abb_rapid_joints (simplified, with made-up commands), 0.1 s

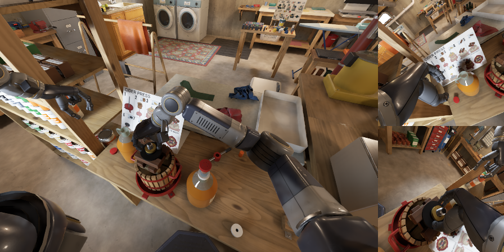R joints -7 70 -63 75 76 -75 -22, 401 194 1042, 0 0 -100, -10 100 0, 50, tips 15 14 124, 24 79 126, 6 79 126, -10 41 64, -22 40 58. L joints 83 85 -68 75 103 -78 -25, 480 470 1121, -2 -14 -99, -95 30 -3, 37, tips 15 -21 124, 24 -73 126, 6 -73 125, -10 -40 66, -21 -39 60. Torso joints 633. Base. Camera 113 12 1494, 67 8 -74, 12 -99 0
T_ROB_R: MoveAbsJ [-7.3,70.2,-62.8,75.3,76.2,-74.8,-22.1], v10, fine, tool0;
T_ROB_R: g_MoveTo 50.1;
T_ROB_R: Set_thumb [14.7,14.1,124.5];
T_ROB_R: Set_index [23.8,79.2,125.6];
T_ROB_R: Set_middle [6.3,79.1,125.7];
T_ROB_R: Set_ring [-10.2,41.3,64.4];
T_ROB_R: Set_little [-21.8,39.6,57.7];
T_ROB_L: MoveAbsJ [83.1,84.7,-67.9,74.5,102.6,-78.4,-25.1], v10, fine, tool0;
T_ROB_L: g_MoveTo 36.9;
T_ROB_L: Set_thumb [15.1,-21.0,124.5];
T_ROB_L: Set_index [23.6,-72.9,125.7];
T_ROB_L: Set_middle [6.1,-72.8,125.4];
T_ROB_L: Set_ring [-9.9,-40.0,66.3];
T_ROB_L: Set_little [-21.4,-38.7,59.8];
Set_torso [633.4];
Set_base [0.0,0.0,0.0];

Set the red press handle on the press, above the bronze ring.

T_ROB_R: MoveAbsJ [-7.5,71.1,-62.2,75.2,76.6,-75.6,-21.7], v40, fine, tool0;
T_ROB_R: g_MoveTo 50.4;
T_ROB_R: Set_thumb [14.8,14.0,124.5];
T_ROB_R: Set_index [23.8,78.7,125.6];
T_ROB_R: Set_middle [6.3,79.0,125.7];
T_ROB_R: Set_ring [-10.2,40.2,65.3];
T_ROB_R: Set_little [-21.8,39.6,59.3];
T_ROB_L: g_MoveTo 36.8;
T_ROB_L: Set_thumb [15.0,-21.1,124.4];
T_ROB_L: Set_index [23.6,-72.3,125.7];
T_ROB_L: Set_middle [6.2,-72.1,125.5];
T_ROB_L: Set_ring [-10.0,-40.1,65.7];
T_ROB_L: Set_little [-21.2,-38.7,59.9];
Set_base [0.1,0.0,0.0];
